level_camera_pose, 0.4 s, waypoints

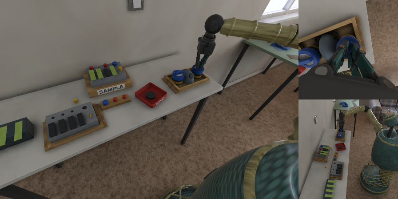R 330 474 747, 0 100 1, 99 0 -11, 11. Base. Camera 568, 4 73 68, 100 -5 0
R583619437500600501599500489011 B500500500

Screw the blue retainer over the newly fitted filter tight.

R582619437499600501566501425051
